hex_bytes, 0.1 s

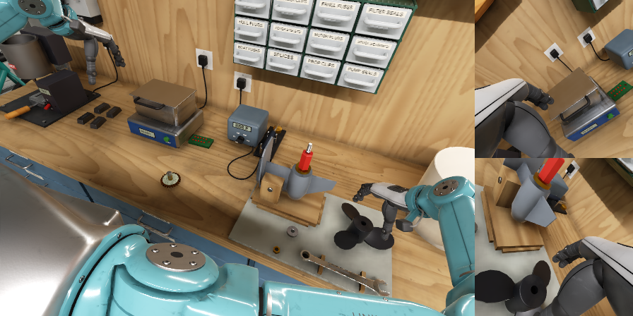R 363 532 359, 0 100 0, -21 0 98, 96, tips 15 -10 124, 23 103 125, 7 104 125. L -343 302 648, 0 100 0, -29 0 -96, 96, tips 15 12 123, 21 -106 124, 4 -106 125. Base. Camera 643, 2 69 72, 100 -4 0

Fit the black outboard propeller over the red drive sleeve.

8167FB8748008008003DF7FE81880680C7E28078007E6800800800800800800800000800800800800800800800800800800800800
